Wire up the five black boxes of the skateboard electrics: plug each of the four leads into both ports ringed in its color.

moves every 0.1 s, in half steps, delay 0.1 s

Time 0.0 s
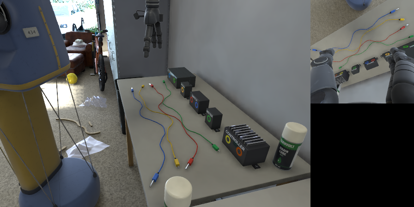C528 R497559494499600500526500597152t500408677i515590678m485590678e433441409

R497498504
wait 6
R499498503
hold
hold
B501502505
B503506518
B505511535
B506516550
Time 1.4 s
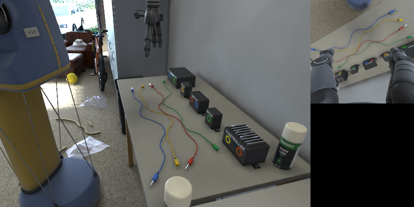C528 R498559501500600501522499597152t500408677i515590678m485590678e441441417

B507520561
B508522566
B509522565
B508521560
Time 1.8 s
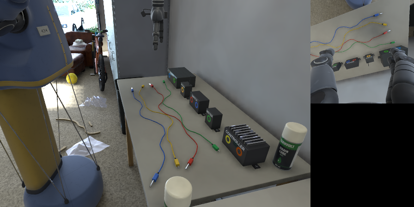C528 R503560542499600500504500600152t500408677i515590678m485590678e462441449

R495496496 B506517549
B504511535
B502505517
hold
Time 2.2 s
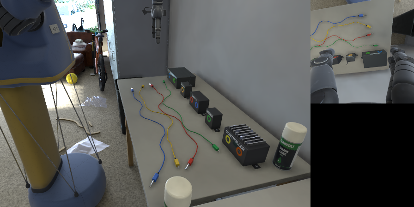C528 R502559570499600500491500600152t500408677i515590678m485590678e471441468

hold
hold
hold
hold
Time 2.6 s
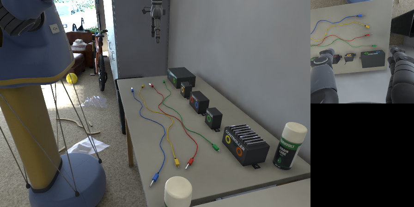C528 R501559569499600500491500600152t500408677i515590678m485590678e471441467

hold
hold
hold
R496504502500494500500t500507500i500494500m500494500
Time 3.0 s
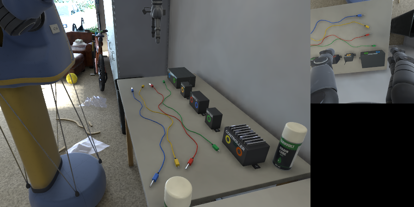C528 R502559569499600500491500600152t500408677i515590678m485590678e471441467

R496514505500488500500t500512500i500488500m500488500
R495526507500478500500t500511500i500489500m500489500
R493536508499470498500t500509499i500490499m500490499
R492546506499460498500t500507500i500489500m500489500
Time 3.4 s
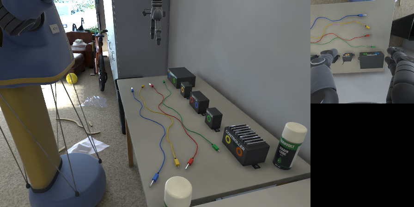C528 R501564570499600500480500598135t500420677i515578679m485578679e473443469

R490552507500456500500t500506500i500489500m500489500e511516517
R491556509500454500500t500506500i500488500m500488500
R491556509500452500500t500507500i500489500m500489500
R492558506500452500500t500507500i500489500m500489500
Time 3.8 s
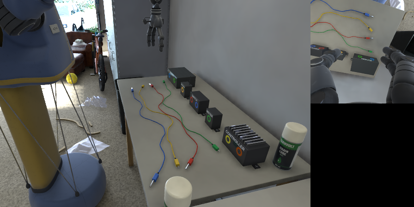C528 R500575571499600500449500586113t500429677i515564678m485564678e475447473

R491556509502452499500t500508500i500488500m500488500
R490556507501454497500t500508500i500488500m500488500e509518522
R490556507499454498500t500509500i500488496m500488496e508516525
R491554509500452500500t500509500i500488490m500488490e511520526
